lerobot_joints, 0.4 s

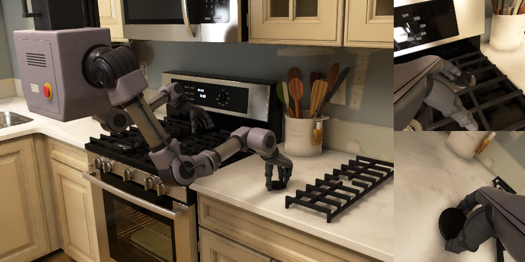R joints 14 18 88 19 -64 -1, 558 -389 16, 0 0 -100, 100 1 0, 68, tips 15 8 126, 25 92 127, 5 90 125, -12 42 57, -27 39 52. L joints 35 -11 73 10 -69 12, 677 96 114, 0 -44 -90, -100 0 0, 96, tips 15 10 124, 26 -103 125, 5 -103 125, -16 -103 122, -39 -98 105. Torso joints 582. Base. Camera -646 -1242 651, 67 69 -28, 71 -70 -5
{"right_j1.pos": 13.5, "right_j2.pos": 18.0, "right_j3.pos": 87.8, "right_j4.pos": 18.7, "right_j5.pos": -64.5, "right_j6.pos": -1.4, "right_grip.pos": 70, "right_thumb_x.pos": 15.0, "right_thumb_y.pos": 8.2, "right_thumb_z.pos": 125.6, "right_index_x.pos": 24.6, "right_index_y.pos": 91.9, "right_index_z.pos": 127.0, "right_middle_x.pos": 5.0, "right_middle_y.pos": 89.7, "right_middle_z.pos": 125.2, "right_ring_x.pos": -11.6, "right_ring_y.pos": 41.5, "right_ring_z.pos": 56.9, "right_little_x.pos": -27.4, "right_little_y.pos": 38.9, "right_little_z.pos": 52.3, "left_j1.pos": 35.5, "left_j2.pos": -10.8, "left_j3.pos": 72.9, "left_j4.pos": 10.4, "left_j5.pos": -69.1, "left_j6.pos": 11.7, "left_grip.pos": 100, "left_thumb_x.pos": 15.1, "left_thumb_y.pos": 9.5, "left_thumb_z.pos": 123.6, "left_index_x.pos": 25.6, "left_index_y.pos": -102.5, "left_index_z.pos": 124.7, "left_middle_x.pos": 5.0, "left_middle_y.pos": -103.5, "left_middle_z.pos": 125.2, "left_ring_x.pos": -15.8, "left_ring_y.pos": -103.1, "left_ring_z.pos": 121.7, "left_little_x.pos": -38.9, "left_little_y.pos": -98.1, "left_little_z.pos": 104.9, "t1.pos": 581.9, "forward.pos": 0.0, "left.pos": 0.0, "turn_left.pos": 0.0}

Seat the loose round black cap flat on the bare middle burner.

{"right_j1.pos": 13.8, "right_j2.pos": 18.3, "right_j3.pos": 89.2, "right_j4.pos": 18.8, "right_j5.pos": -66.2, "right_j6.pos": -0.9, "right_grip.pos": 55, "right_thumb_x.pos": 15.5, "right_thumb_y.pos": 24.7, "right_thumb_z.pos": 124.1, "right_index_x.pos": 24.6, "right_index_y.pos": 84.4, "right_index_z.pos": 127.1, "right_middle_x.pos": 5.0, "right_middle_y.pos": 79.5, "right_middle_z.pos": 124.3, "right_ring_x.pos": -11.5, "right_ring_y.pos": 42.0, "right_ring_z.pos": 56.3, "right_little_x.pos": -27.4, "right_little_y.pos": 39.8, "right_little_z.pos": 50.6, "left_j1.pos": 35.5, "left_j2.pos": -10.8, "left_j3.pos": 72.9, "left_j4.pos": 10.4, "left_j5.pos": -69.0, "left_j6.pos": 11.7, "left_grip.pos": 100, "left_thumb_x.pos": 15.1, "left_thumb_y.pos": 10.3, "left_thumb_z.pos": 123.9, "left_index_x.pos": 25.9, "left_index_y.pos": -103.4, "left_index_z.pos": 124.9, "left_middle_x.pos": 5.0, "left_middle_y.pos": -103.7, "left_middle_z.pos": 125.3, "left_ring_x.pos": -16.1, "left_ring_y.pos": -103.4, "left_ring_z.pos": 121.7, "left_little_x.pos": -39.3, "left_little_y.pos": -98.7, "left_little_z.pos": 104.5, "t1.pos": 582.0, "forward.pos": 0.0, "left.pos": 0.0, "turn_left.pos": 0.0}
